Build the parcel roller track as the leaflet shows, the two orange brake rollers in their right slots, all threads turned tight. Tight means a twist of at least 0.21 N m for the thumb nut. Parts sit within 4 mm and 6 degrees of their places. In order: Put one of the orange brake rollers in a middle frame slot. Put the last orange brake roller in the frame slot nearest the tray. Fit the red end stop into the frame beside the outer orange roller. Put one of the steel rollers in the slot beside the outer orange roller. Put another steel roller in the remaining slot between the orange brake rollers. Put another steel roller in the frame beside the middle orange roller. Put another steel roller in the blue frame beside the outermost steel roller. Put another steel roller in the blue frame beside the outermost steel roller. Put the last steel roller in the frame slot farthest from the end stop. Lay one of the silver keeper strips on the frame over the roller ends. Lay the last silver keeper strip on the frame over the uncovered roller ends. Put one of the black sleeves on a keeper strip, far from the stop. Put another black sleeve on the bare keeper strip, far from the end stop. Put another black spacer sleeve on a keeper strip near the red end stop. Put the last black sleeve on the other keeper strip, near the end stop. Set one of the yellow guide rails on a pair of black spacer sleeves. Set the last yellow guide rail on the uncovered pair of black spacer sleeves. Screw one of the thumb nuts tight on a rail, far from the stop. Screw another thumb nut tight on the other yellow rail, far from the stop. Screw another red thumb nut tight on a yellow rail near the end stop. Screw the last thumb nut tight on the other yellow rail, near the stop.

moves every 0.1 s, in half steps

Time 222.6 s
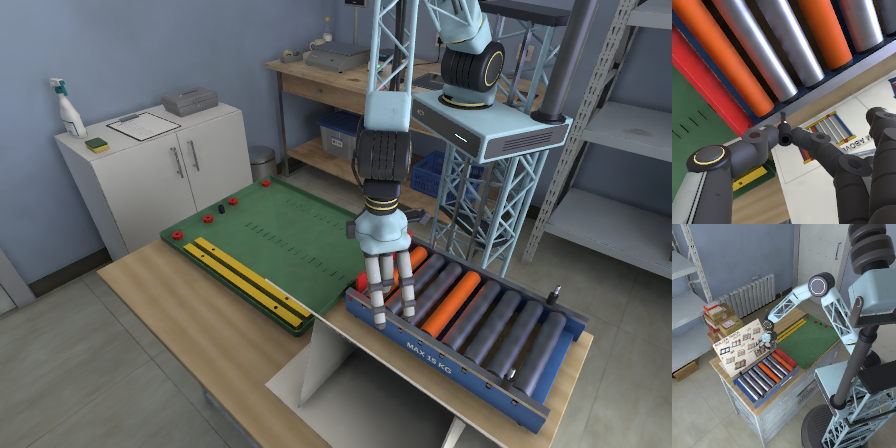C537 R518644391501600495524494403010t500483675i530599675m500516677r470608670e533491473

R500524500
R500520500
R500512502
hold
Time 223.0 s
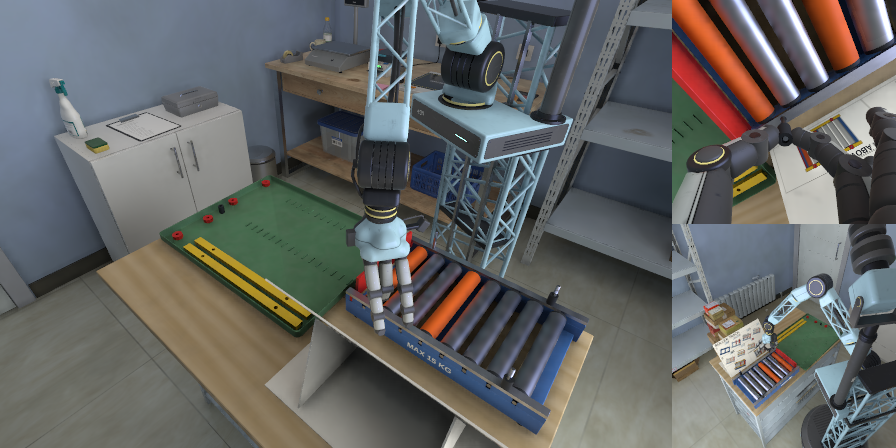C537 R518648391501600495524494403010t500484675i530599675m500516677r470608670e532493471

hold
hold
R500514500
R500528500
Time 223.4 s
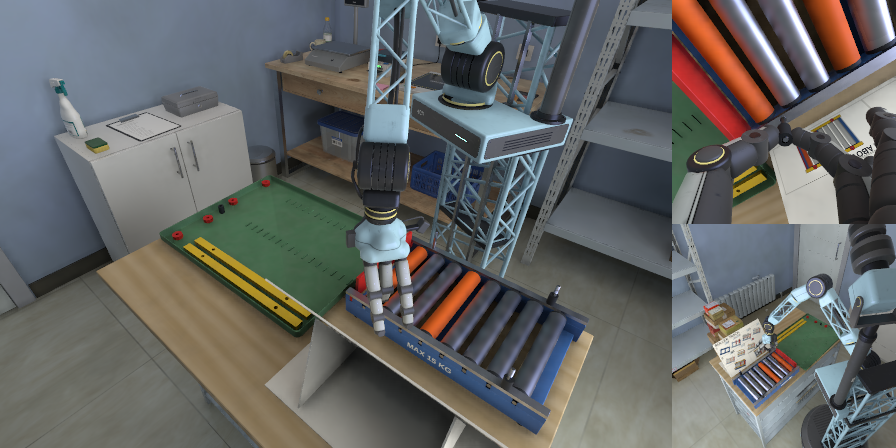C537 R518650391501600495524494403010t500484675i530599675m500516677r470608670e532494470

R500534500
R498528501
R500516502
hold
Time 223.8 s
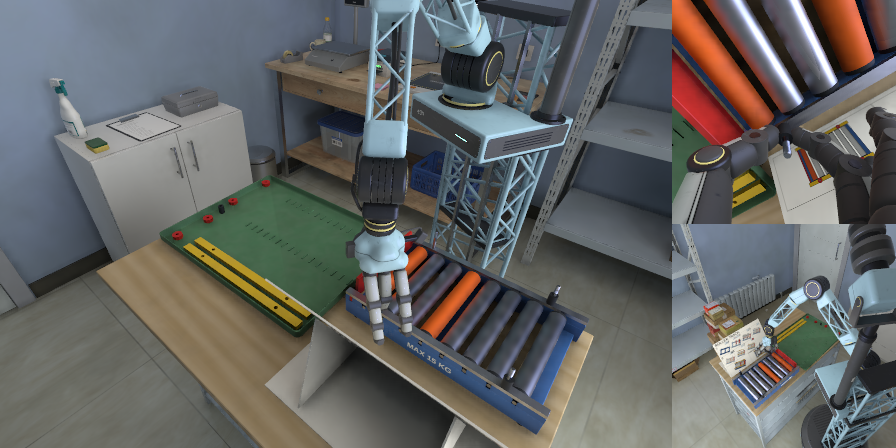C537 R518656391501600495524495403009t500484675i530599675m500516677r470608670e531497467

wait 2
Rt500513494m500479491
Rt500501500m500499500
Rt500499500m500501500
hold
Rt500499500
Rt500499500m500500499
Rt500498500m500501500
Rt500498500m500501500
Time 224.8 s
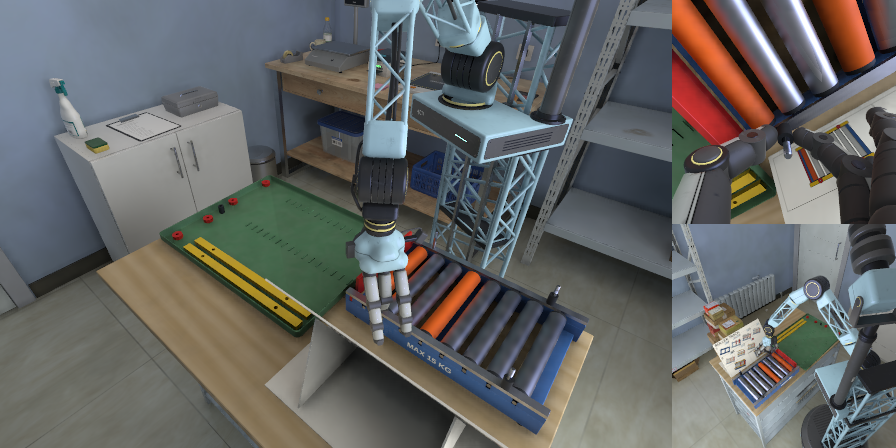C537 R518656391501600495524495403016t500480675i530599675m500520677r470608670e531497467

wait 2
R500498500t500497500i500502499m500502500r500501499
R500496500t500495500i500514492m500504500r500508494
R500484502t500495500i500516490r500512490
R500466502t500496500i500514491r500511492
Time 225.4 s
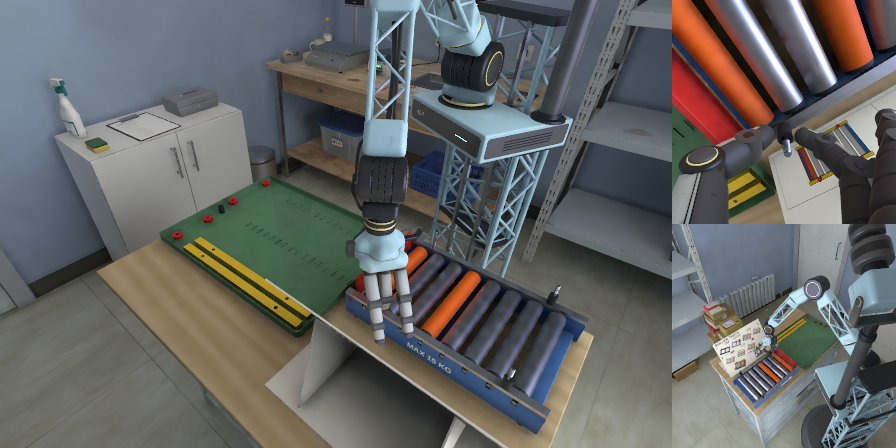C537 R518655391501600495524495403022t500477675i530606671m500522677r470612667e531496468

R499446504i500510492r500509492
R499432504i500510492r500506495
R488428515i500505496
R466430535500504498500i500509492r500503498
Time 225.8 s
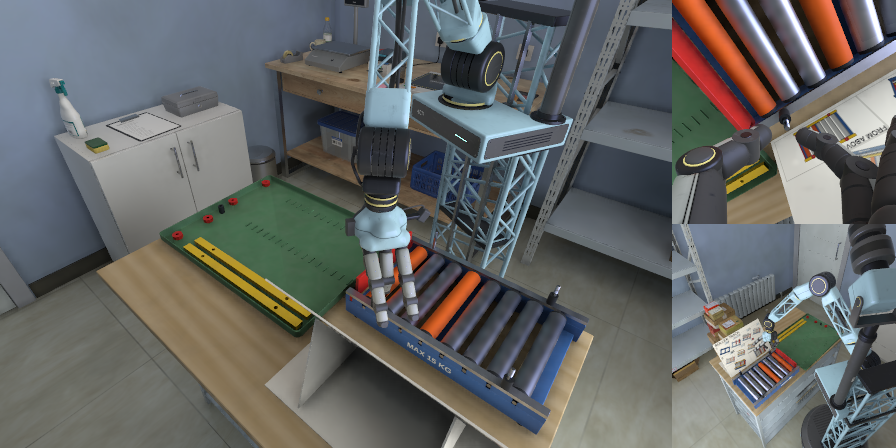C537 R517641393501600494524494403027t500474676i530620661m500524677r470623658e534488475

R440448559500508498500i500505496
R420474579500510500500
R410494589500512500500e463488563
R405500591500514498500
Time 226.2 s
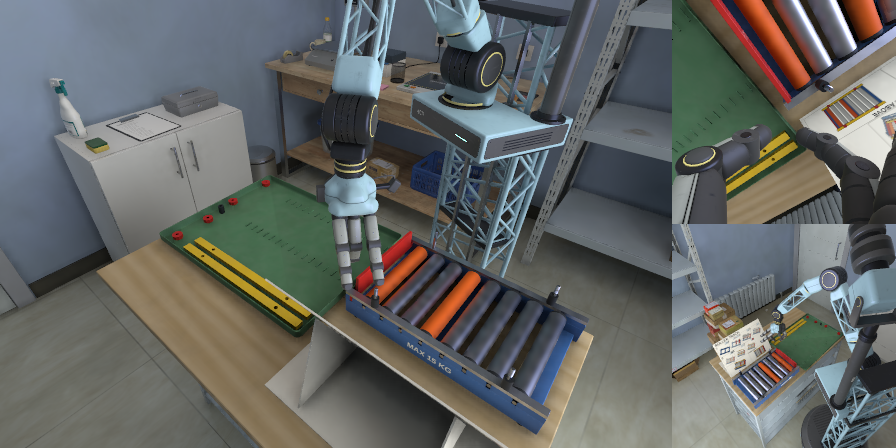C537 R504634406500600494518494402027t500474676i530624658m500524677r470625657e529482489

R404500593500514498500i500502498
R406500594502512500500
R409500592502512500500
R407500592500512500500
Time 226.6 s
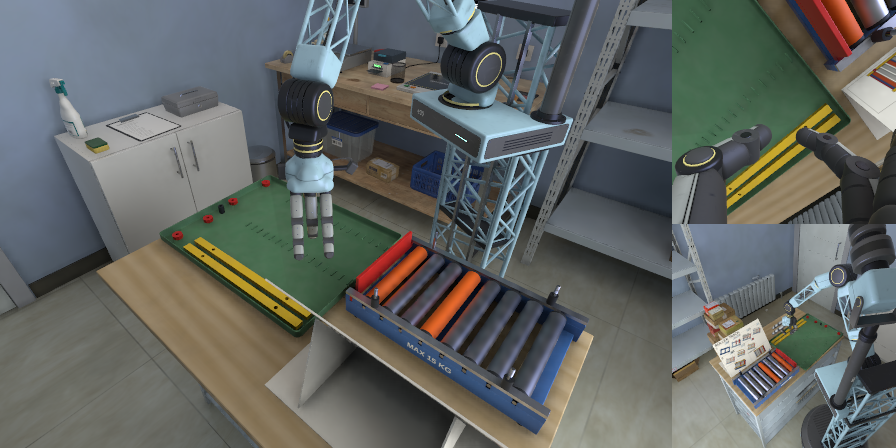C537 R481634428500600494508494400027t500474676i530623659m500524677r470625657e522482502

R407500592500512500500
R407500592502514500500
R407500592502514500500
R405500591500512500500
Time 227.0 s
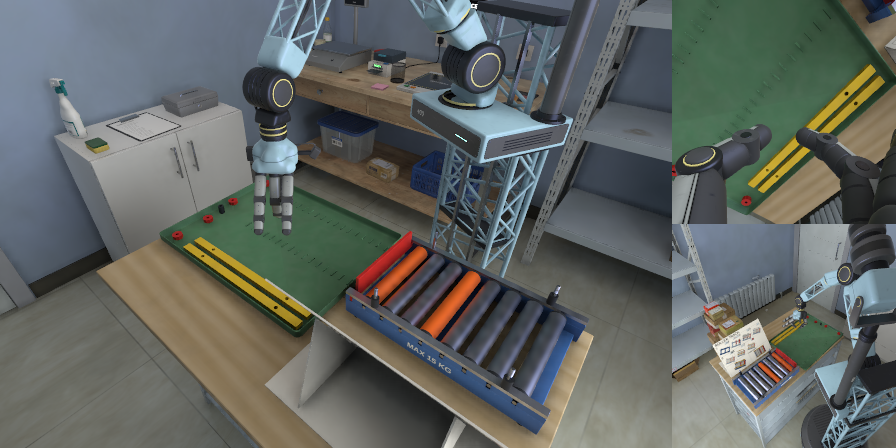C537 R460634448500600494498494400027t500474676i530623659m500524677r470625657e515483514

R406500594500512500500
R407500592501512502500
R407500590502512500500
R407500592500514500500
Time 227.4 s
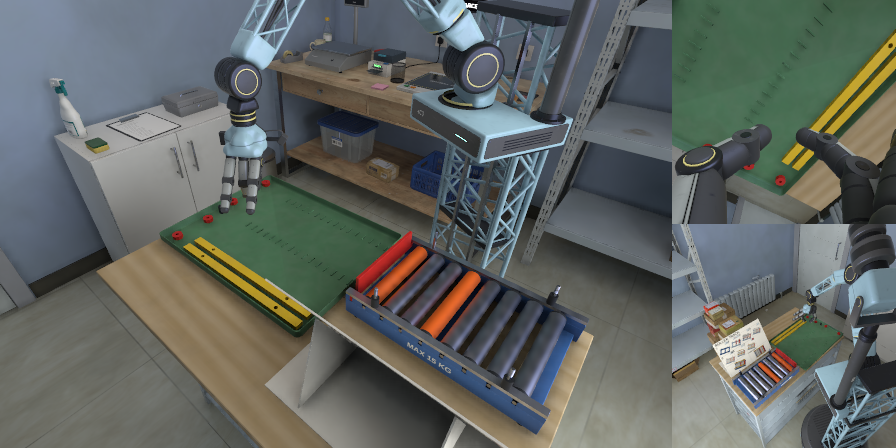C537 R440634468500600495489495401027t500474676i530623659m500524677r470625657e508487525

R406500594500514502500
R409500592501512502500
R407502590502512500500
R408506588500512500500
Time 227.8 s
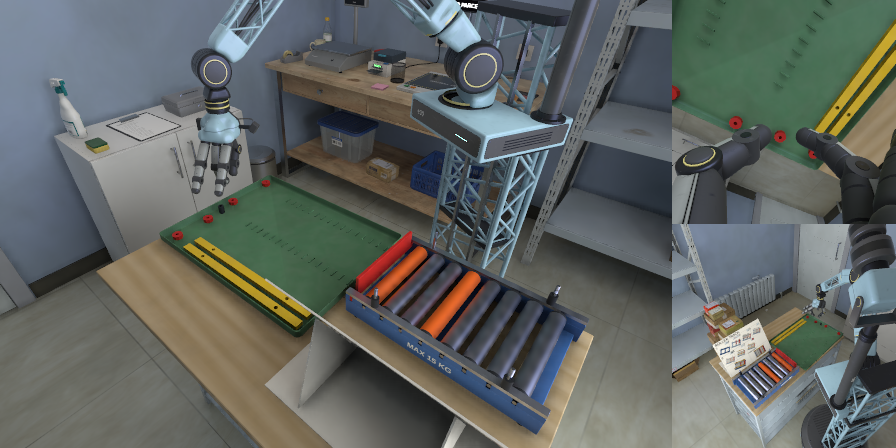C537 R419634488499600495479495402027t500474676i530623659m500524677r470625657e501493534

R420526579500512502500
R442554560501508502500
R465576534501504502500
R484584513
